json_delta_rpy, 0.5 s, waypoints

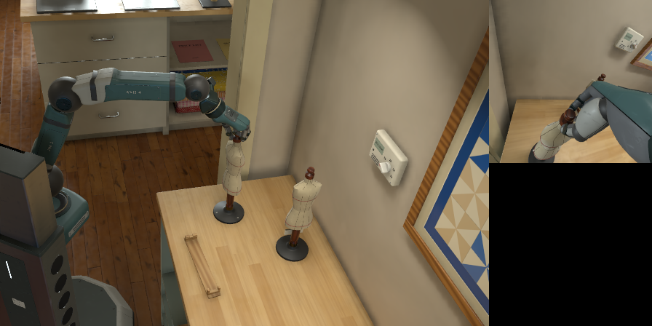R 335 -530 338, 32 1 -95, 2 -100 0, 9, tips 10 30 124, 15 63 125, 7 45 63. Base. Camera -916 -901 1330, 74 20 -64, 34 -94 10

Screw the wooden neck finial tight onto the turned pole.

{"arm": {"position": {"x": -1.7, "y": 0.3, "z": -1.2}, "rotation": {"roll": 0.5, "pitch": -15.1, "yaw": -14.4}, "grip": 0.00, "thumb": {"thumb_x": 15.1, "thumb_y": 22.1, "thumb_z": -7.0}, "index": {"index_x": 3.2, "index_y": -20.3, "index_z": -7.4}, "middle": {"middle_x": 0.0, "middle_y": 0.1, "middle_z": -0.1}}}
